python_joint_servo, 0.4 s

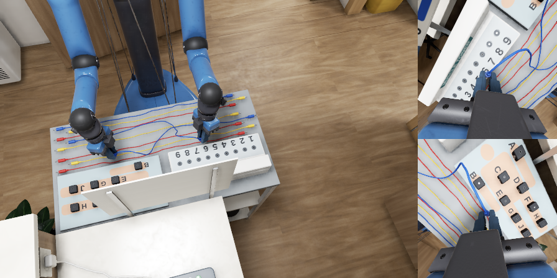R joints 1 19 97 9 -105 -63, 576 -185 122, 18 16 -97, 90 -42 10, 12. L joints -3 21 97 8 -104 -60, 594 157 142, 24 -15 -96, -89 -42 -15, 12. Torso joints 720. Base. Camera 1074 27 1248, -39 12 -91, 24 97 3
right.servo_j([0.010, 0.332, 1.694, 0.165, -1.836, -1.100])
right.gripper.move(0.012)
left.servo_j([-0.053, 0.366, 1.700, 0.144, -1.814, -1.042])
left.gripper.move(0.012)
torso.move(0.720)
base.move(0.000, 0.000, 0.000)

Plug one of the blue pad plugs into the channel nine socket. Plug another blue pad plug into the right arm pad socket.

right.servo_j([0.041, 0.310, 1.629, 0.429, -1.664, -1.016])
right.gripper.move(0.000)
left.servo_j([-0.057, 0.396, 1.561, 0.401, -1.618, -0.926])
left.gripper.move(0.000)
